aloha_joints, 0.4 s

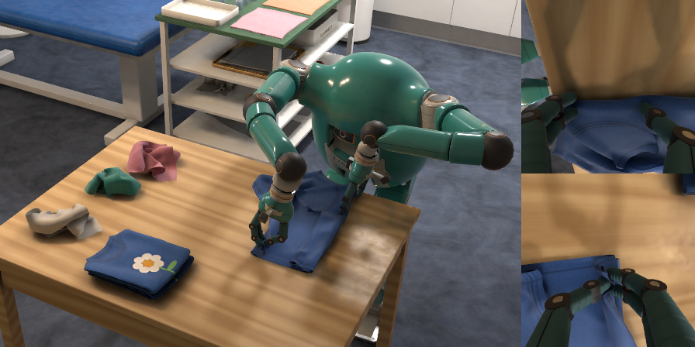R joints 134 26 -88 45 -89 95 -44, 674 -42 813, 11 -22 -97, -2 -98 22, 0, tips 0 -5 142, 12 6 145, -12 7 145. L joints 128 71 -79 133 -76 72 90, 378 78 801, -3 -21 -98, 100 0 -3, 84, tips 0 51 146, 12 -50 147, -12 -49 147. Torso joints 276. Base. Camera 1997 579 1978, -75 -36 -55, -45 89 2
[2.229, 1.233, -1.384, 2.321, -1.327, 1.261, 1.570, 0.66, 0.000, 0.051, 0.146, 0.012, -0.050, 0.147, -0.012, -0.049, 0.147, 2.333, 0.458, -1.534, 0.780, -1.547, 1.653, -0.760, 0.00, 0.000, -0.005, 0.142, 0.012, 0.006, 0.145, -0.012, 0.007, 0.145, 0.276, 0.000, 0.000, 0.000]

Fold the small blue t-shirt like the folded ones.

[2.224, 1.229, -1.387, 2.315, -1.322, 1.261, 1.564, 0.66, 0.000, 0.051, 0.146, 0.012, -0.050, 0.147, -0.012, -0.050, 0.147, 2.273, 0.621, -1.445, 0.917, -1.471, 1.574, -0.777, 0.00, 0.000, 0.014, 0.130, 0.012, -0.012, 0.136, -0.012, -0.011, 0.136, 0.275, 0.000, 0.000, 0.000]
